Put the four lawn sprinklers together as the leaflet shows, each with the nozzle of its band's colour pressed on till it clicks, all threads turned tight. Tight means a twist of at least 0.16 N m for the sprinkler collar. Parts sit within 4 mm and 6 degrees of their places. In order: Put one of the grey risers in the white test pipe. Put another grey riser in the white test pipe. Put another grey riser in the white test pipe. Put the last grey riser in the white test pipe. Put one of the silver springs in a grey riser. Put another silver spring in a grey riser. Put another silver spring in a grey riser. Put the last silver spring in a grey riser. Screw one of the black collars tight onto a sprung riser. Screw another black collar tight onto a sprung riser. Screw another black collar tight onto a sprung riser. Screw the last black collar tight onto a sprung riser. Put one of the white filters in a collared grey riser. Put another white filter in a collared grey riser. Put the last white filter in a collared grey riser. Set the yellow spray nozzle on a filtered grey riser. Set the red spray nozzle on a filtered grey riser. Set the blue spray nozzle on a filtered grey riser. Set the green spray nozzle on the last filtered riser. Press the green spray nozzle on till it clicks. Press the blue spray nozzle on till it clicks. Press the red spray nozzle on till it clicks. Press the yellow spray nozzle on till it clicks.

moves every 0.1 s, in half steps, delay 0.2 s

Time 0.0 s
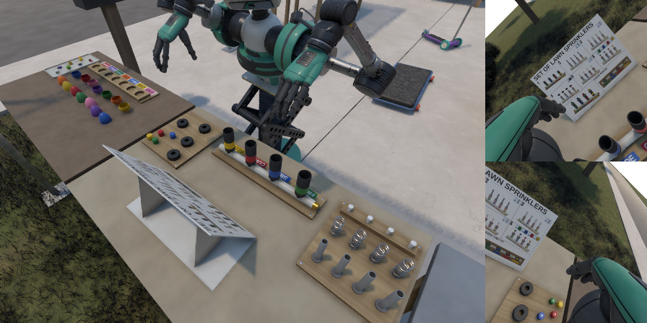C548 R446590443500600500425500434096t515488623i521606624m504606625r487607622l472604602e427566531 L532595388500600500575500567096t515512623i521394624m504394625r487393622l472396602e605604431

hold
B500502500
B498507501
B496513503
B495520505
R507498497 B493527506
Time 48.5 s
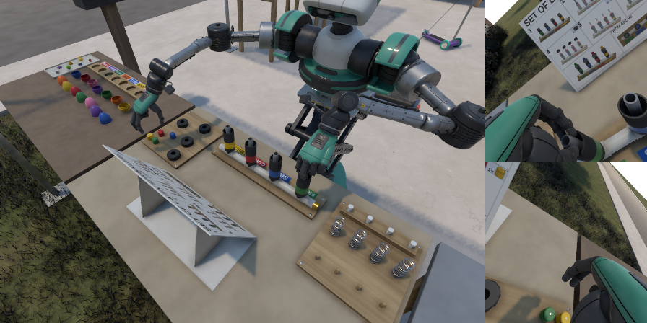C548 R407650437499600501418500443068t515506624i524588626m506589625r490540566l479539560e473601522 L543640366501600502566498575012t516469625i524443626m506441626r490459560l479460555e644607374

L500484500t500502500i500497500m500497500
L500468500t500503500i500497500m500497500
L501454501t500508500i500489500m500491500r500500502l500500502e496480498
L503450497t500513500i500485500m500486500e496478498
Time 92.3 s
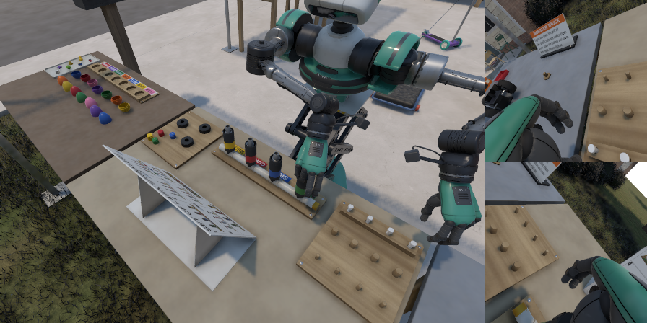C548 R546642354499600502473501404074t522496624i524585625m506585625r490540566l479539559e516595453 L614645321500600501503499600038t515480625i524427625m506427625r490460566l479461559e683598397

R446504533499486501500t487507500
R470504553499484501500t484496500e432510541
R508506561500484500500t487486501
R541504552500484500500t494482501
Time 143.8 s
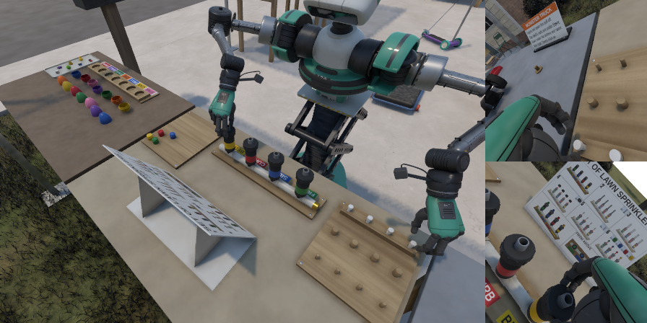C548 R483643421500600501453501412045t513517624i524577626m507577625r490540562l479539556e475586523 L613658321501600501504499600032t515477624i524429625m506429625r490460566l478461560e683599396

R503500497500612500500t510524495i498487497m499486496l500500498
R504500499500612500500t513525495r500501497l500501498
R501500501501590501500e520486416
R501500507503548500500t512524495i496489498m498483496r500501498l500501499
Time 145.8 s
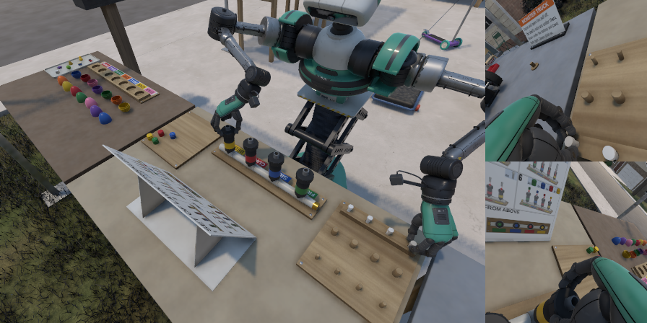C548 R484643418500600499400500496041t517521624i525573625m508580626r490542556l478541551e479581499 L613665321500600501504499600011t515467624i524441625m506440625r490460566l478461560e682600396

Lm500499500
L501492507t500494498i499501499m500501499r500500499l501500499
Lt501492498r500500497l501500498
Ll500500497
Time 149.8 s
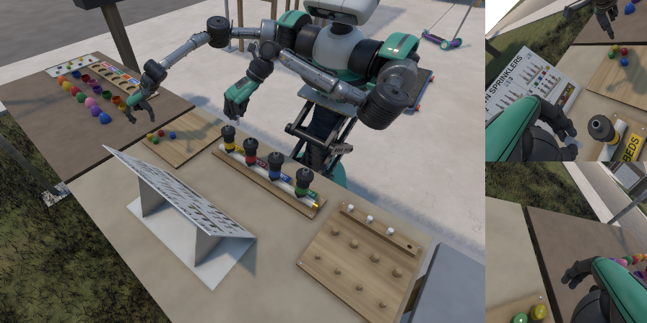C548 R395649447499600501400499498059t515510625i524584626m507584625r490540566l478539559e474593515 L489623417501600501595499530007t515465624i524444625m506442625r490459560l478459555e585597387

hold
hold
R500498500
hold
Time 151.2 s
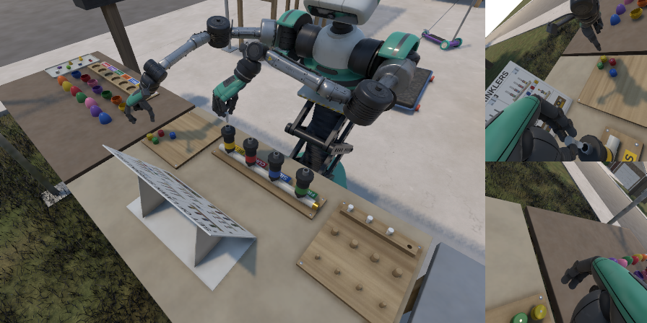C548 R395649447499600501400499498059t515510625i524584626m507584625r490540566l478539559e474593515 L484624421499600501597500525007t515465624i524444625m506442625r490459560l478459555e582597389

L500526500496500498500
L500532500
L501534501500500500500
L503532500
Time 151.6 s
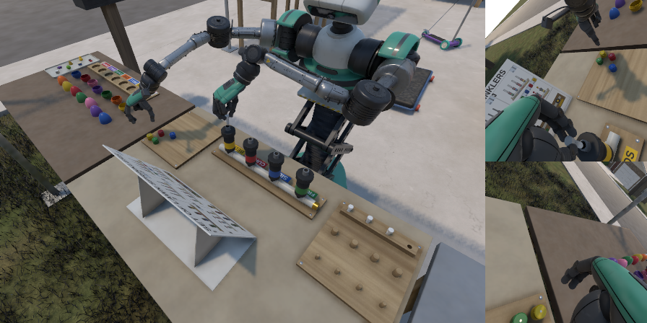C548 R395649447499600501400499498059t515510625i524584626m507584625r490540566l478539559e474593515 L484629421502600497597499525007t515465624i524444625m506442625r490459560l478459555e581599389

L501528499
L500518500
hold
hold
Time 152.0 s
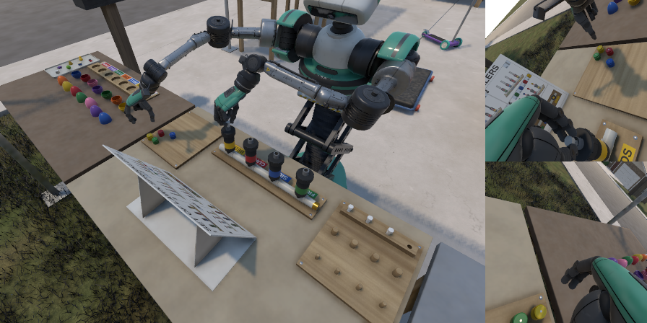C548 R395649447499600501400499498059t515510625i524584626m507584625r490540566l478539559e474593515 L484635421502600498597499525007t515465624i524444625m506442625r490459560l478459555e582602389

hold
Lt500498500i500501500m500502499
L500502500t501500500i500501500m500501500
Lt500501500i500499500m500499500
Lt500501500i500498500m500498500
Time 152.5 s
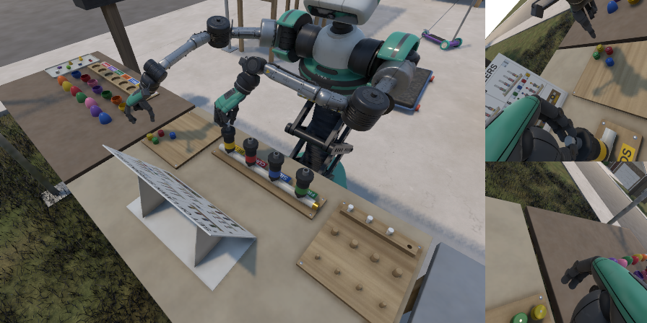C548 R395649447499600501400499498059t515510625i524584626m507584625r490540566l478539559e474593515 L484636421502600498597499525008t515466624i524444625m506442625r490459560l478459555e582602389

Lt500502500i500497500m500497500
L503494500t500503500i500497500m500496500
L501468501t500508500i500490500m500492500r500500502l500500502e500478500
L506442497t500508500i500489500m500491500l501501503
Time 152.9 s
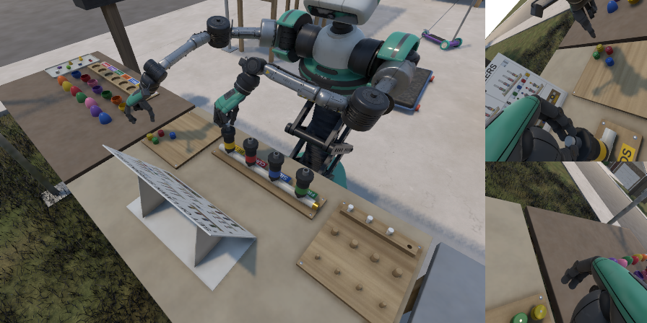C548 R395649447499600501400499498059t515510625i524584626m507584625r490540566l478539559e474593515 L484636421502600498597499525012t516468624i524441625m506439625r490459560l478459555e582602389

L529444478500492500500l501502503
L557466455500484500500r500500502l501501503
L579486438501478501500r500500502l500500502
L590498430500476500500
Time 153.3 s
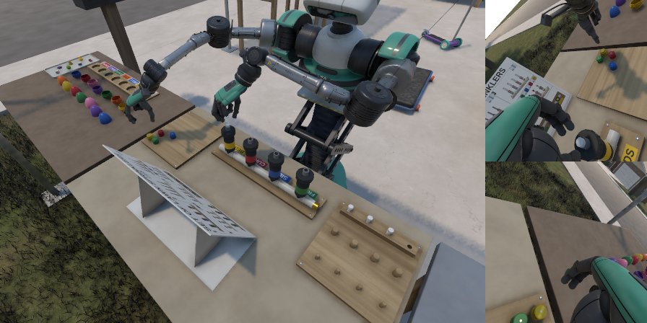C548 R395650448500600500400500498059t515510625i524584626m507584625r490540566l478539559e473593515 L487627418502600498596499529030t515476624i524430625m506430625r490459562l479461558e586598385

L593504427501474499500r500500502l500500501e588504454
L592502428501474499500t500501500e589500461
L592502428500474500500e592502466
L595504428499474499500r500501501
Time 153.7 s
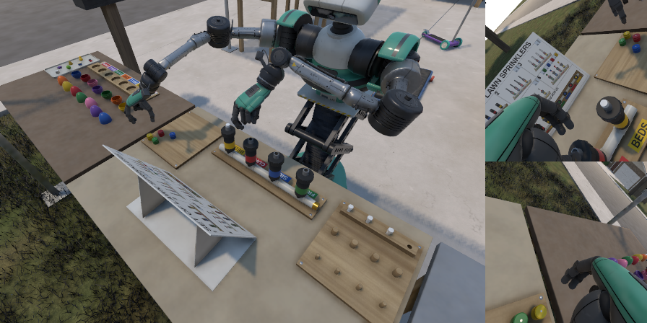C548 R395650447500600501400500498059t515510625i524584626m507584625r490540566l478539559e473593515 L506626404501600499589500545031t515476624i524430625m506430625r490459565l479461559e604599376

L595506428501476499500
L593506427501476499500
L592506428501474499500
L593504430500474497500e596500501
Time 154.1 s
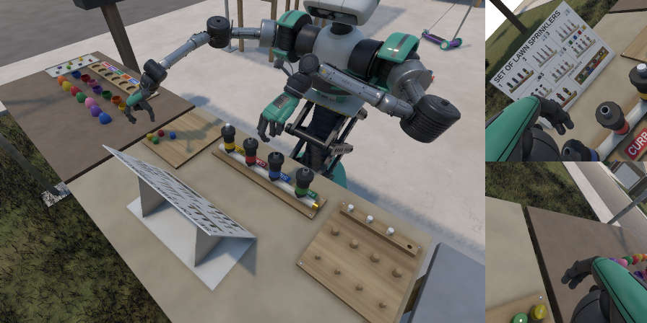C548 R395649447499600500400499498059t515510625i524584626m507584625r490540566l478539559e473593515 L525627390501600499580500560032t515477624i524430625m506430625r490460566l479461560e624601372

L593504430501474499500e597496508
L592506428500474500500
L590512430500474500500
L590518430500476500500
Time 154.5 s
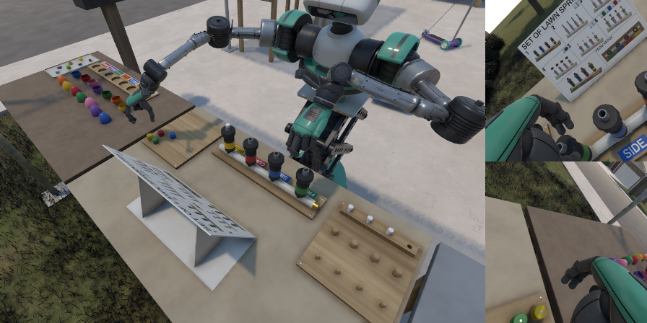C548 R395649447499600500400499498059t515510625i524584626m507584625r490540566l478539559e473593515 L544628375501600500567500574032t515477624i524430625m506430625r490460566l479461560e644601374

L589530431501476499500
L586538434500474497500
L582546435499474499500
L582548435500474500500
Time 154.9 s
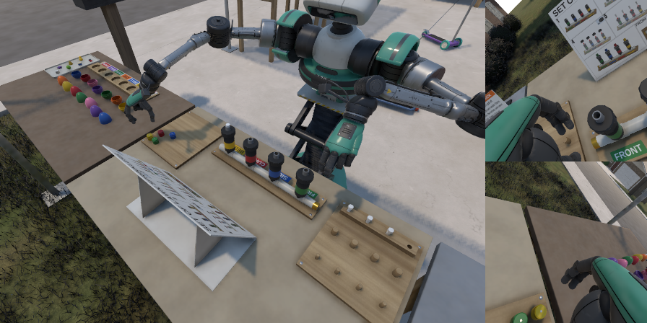C548 R395649447499600500400499498059t515510625i524584626m507584625r490540566l478539559e473593515 L563633361501600501553499585032t515477624i524430625m506430625r490460566l479461560e662602380

L583550436500474500500
L583552436500474500500
L581554438500476500500
L580552436500476500500
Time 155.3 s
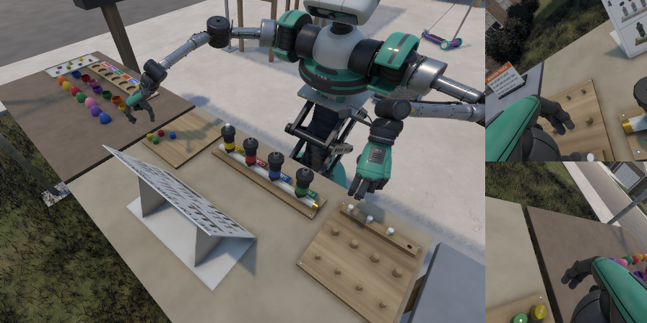C548 R395649447499600500400499498059t515510625i524584626m507584625r490540566l478539559e473593515 L580643348501600501537499593032t515477624i524430625m506430625r490460566l479461560e674602388

L576548440499476501500
L567544449500478500500
L549532462500484500500
L532520476500490500500
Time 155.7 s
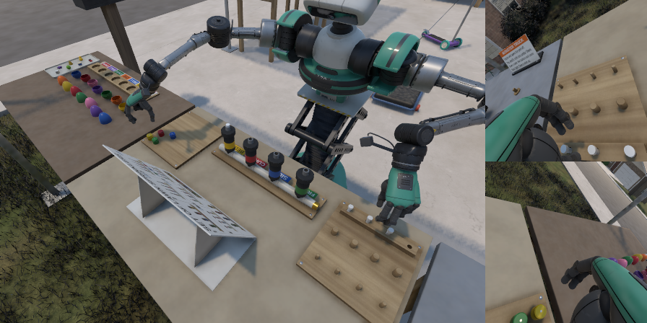C548 R395649447499600500400499498059t515510625i524584626m507584625r490540566l478539559e473593515 L596654335500600501520499598032t515477624i524430625m506430625r490460566l479461560e680600394

L515510489
hold
hold
hold
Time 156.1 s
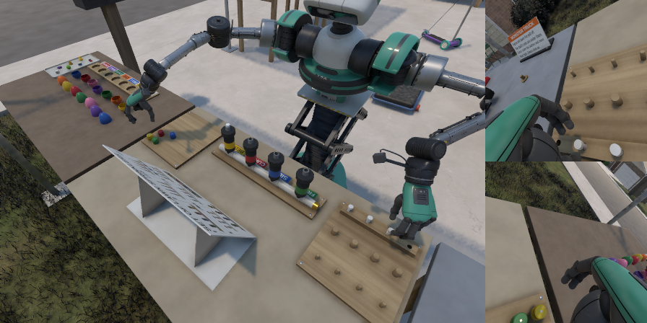C548 R395649447499600501400499498059t515510625i524584626m507584625r490540566l478539559e473593515 L602658331500600501514499599032t515477624i524430625m506430625r490460566l479461560e681600395

hold
L500512500t500497500i499503500m500503500
L500524500497498500500t500495500i499505500m500505500
L500532500t500495500
L499532501t500495500i500505500m500505500
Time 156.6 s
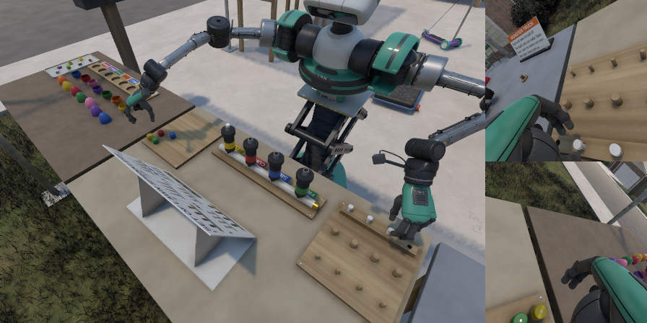C548 R395649447499600501400499498059t515510625i524584626m507584625r490540566l478539559e473593515 L602660331500600501514499599027t515475624i524432625m506432625r490460566l479461560e681600395

L500520503t500496500i500505500m500505500
L501508501t500496500i500505500m500505500
Lt500496500i500505500m500505500
Lt499496500i500505500m500505500
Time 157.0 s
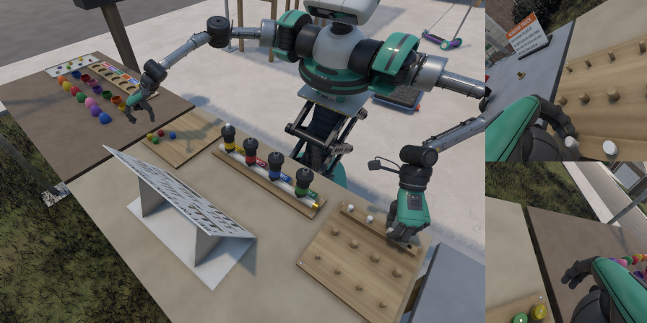C548 R395649447499600501400499498059t515510625i524584626m507584625r490540566l478539559e473593515 L602665331500600500513500599016t516469624i523438625m506438625r490460566l479461560e681601394

Lt499496500i500505500m500505500
Li500505500m500505500
L500496500t500500499m500500499
L500478500t501494498i500502499m500502498r500500499l500500499
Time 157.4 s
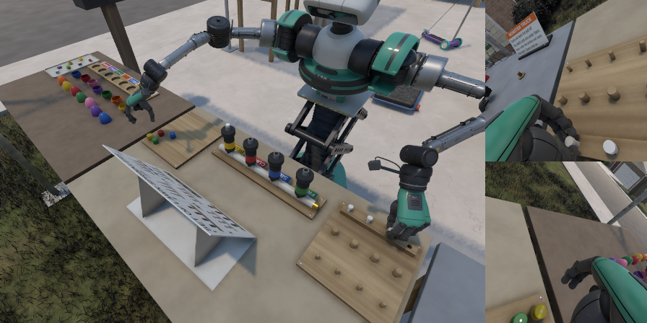C548 R395649447499600501400499498059t515510625i524584626m507584625r490540566l478539559e473593515 L602665331500600500513500599009t515467625i524443626m506443626r490460566l479461560e681601394

L500458500t501492498r500500497l500500497
L500440500t501493498i500500499
L496432504500502500500t500495499i499501499r500500497
L477432519500508500500i499502499r500499498l501499498
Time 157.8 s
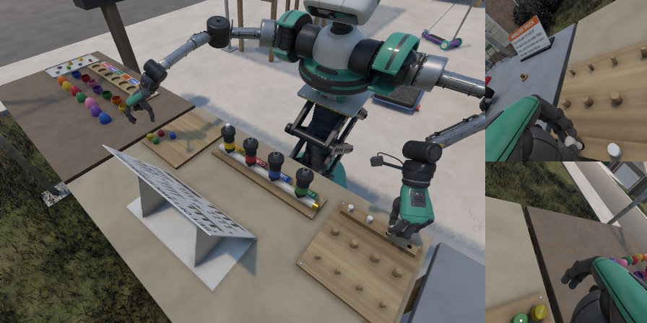C548 R395649447499600501400499498059t515510625i524584626m507584625r490540566l478539559e473593515 L602657331500600500513500599008t515466624i524443625m506442625r490460563l478461557e681600395

L452438537500516500500i499503499m500503499
L432446550500522500500
L421452560501524499500
L419452562503526500500
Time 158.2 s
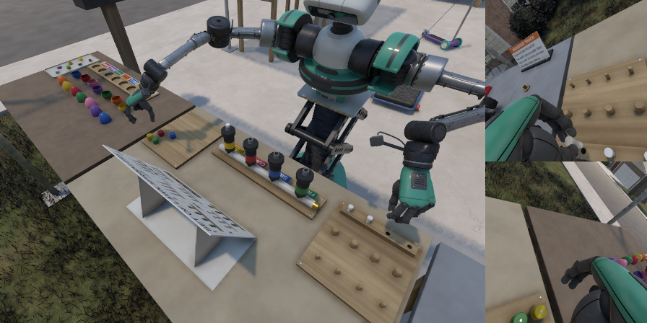C548 R395649447499600501400499498059t515510625i524584626m507584625r490540566l478539559e473593515 L593645337500600500523500597008t515466624i524443625m507442625r490459561l479460555e679600393

L417454561501526501500e456504462
L417454561500526500500
L417452561500526500500
L417456564501526501500
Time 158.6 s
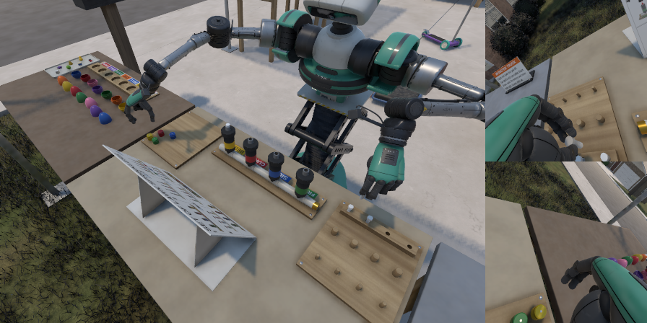C548 R395649447499600501400499498059t515510625i524584626m507584625r490540566l478539559e473593515 L576635349500600500540500592008t515466624i524444625m507442625r490459561l479460555e670601385

L419454562501524501500
L419456562500526500500t501494498r499500499l500500499
L416460562500526500500e418488470
L413472565500526500500e419488475
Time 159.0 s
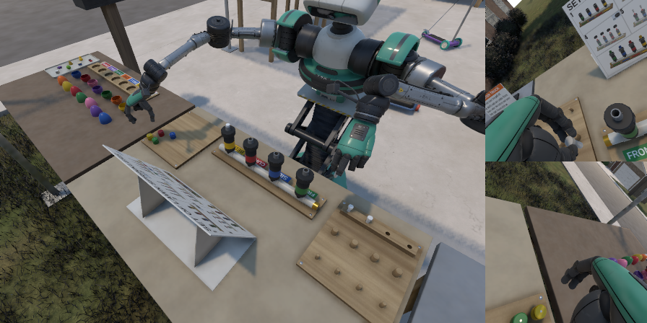C548 R395649447499600501400499498059t515510625i524584626m507584625r490540566l478539559e473593515 L559626362500600500556500583008t515466624i524444625m507442625r490459561l479460555e655601377

L411482566501526501500r500500499e412490481
L411494566501526501500e411494487
L411498566501526501500
L411504566500526500500
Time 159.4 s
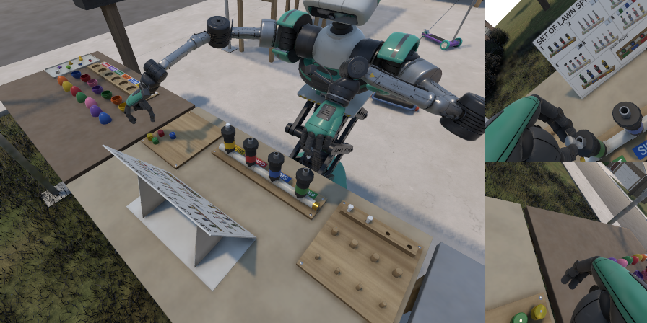C548 R395649447499600501400499498059t515510625i524584626m507584625r490540566l478539559e473593515 L540621375500600501571499571008t515466624i524443625m507442625r490459560l479460555e637599373

L410502568499526501500
L411506569500526503500
L413508568501524501500e415498514
L416510562501524501500e423496517
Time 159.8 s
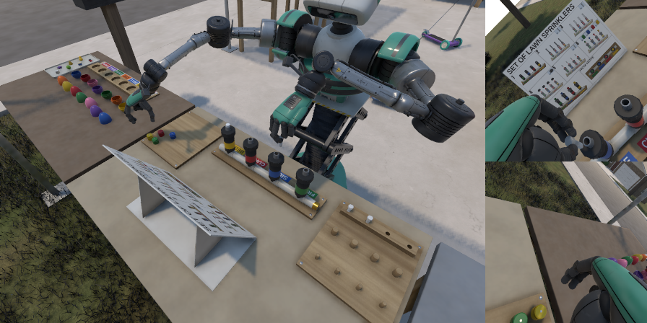C548 R395650447499600501400499498059t515510625i524584626m507584625r490540566l478539559e473593515 L521622389501600501583499556008t515466624i524443625m507442625r490459560l479460554e618599373

L423508558500522503500
L442508543500516503500
L462506530499510501500
L483502514500506500500
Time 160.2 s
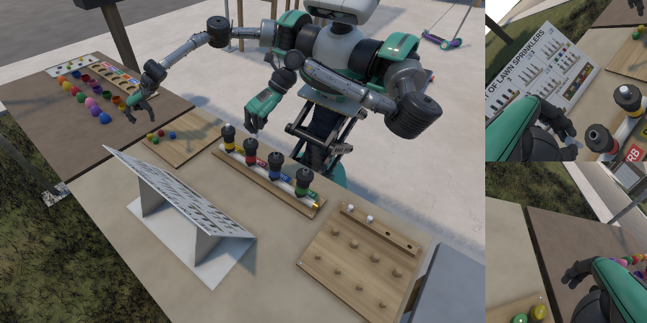C548 R395650447499600501400499498059t515510625i524584626m507584625r490540566l478539559e473593515 L506624401500600501590499543008t515466624i524443625m507442625r490459560l479460554e603599376

hold
hold
L501500499500500503500
hold
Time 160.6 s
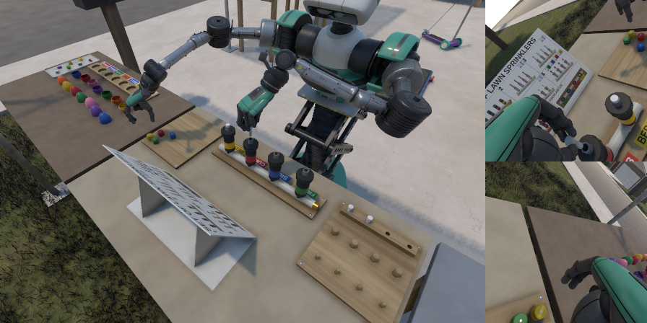C548 R395649447499600501400499498059t515510625i524584626m507584625r490540566l478539559e473593515 L503625403501600501591499541008t515466624i524443625m507442625r490459560l479460554e601599377

hold
L501504501
L501512501499500499500
L500522500
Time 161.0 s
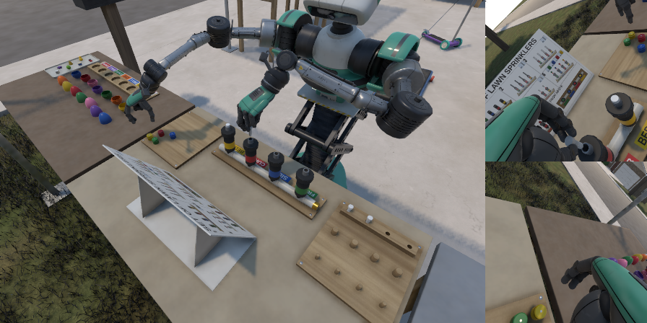C548 R395649447499600501400499498059t515510625i524584626m507584625r490540566l478539559e473593515 L503625403500600501591500541008t515466624i524443625m507442625r490459560l479460554e601599377

L500528500
L501532501
L501530501
L500530500
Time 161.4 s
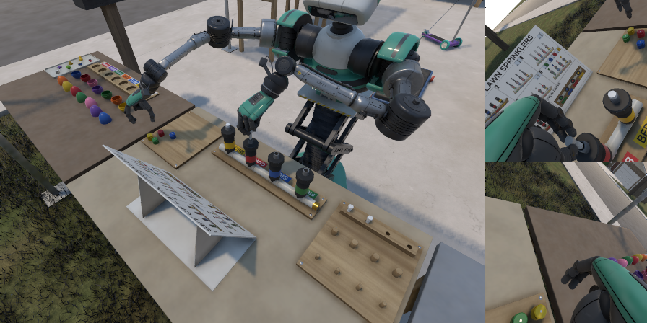C548 R395650447499600501400499498059t515510625i524584626m507584625r490540566l478539559e473593515 L503631403500600500591500541008t515466624i524443625m507442625r490459560l479460554e602602377

L500528500
hold
L501506501
L501500501
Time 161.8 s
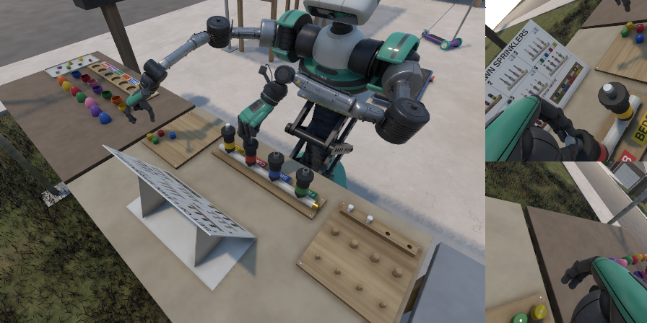C548 R395649447499600501400499498059t515510625i524584626m507584625r490540566l478539559e473593515 L503636403500600500591500541008t515466624i524443625m507442625r490459560l479460554e602604377

hold
Lt500496499i500502499
L500500500t500499500i500501500m500501500
L500502500t500501500i500499500m500499500
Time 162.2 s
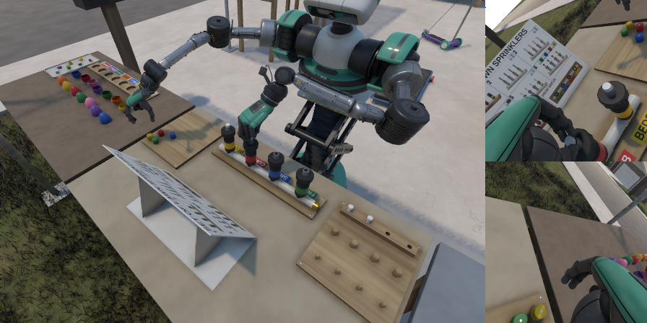C548 R395649447499600501400499498059t515510625i524584626m507584625r490540566l478539559e473593515 L503636403500600500591500541008t515466624i524443625m507442625r490459560l479460554e602605377

Lt500501500i500498500m500498500
Lt500502500i500498500m500498500
Lt500502500i500497500m500497500
L500496500t500506500i500493500m500494500r500500501l500500501
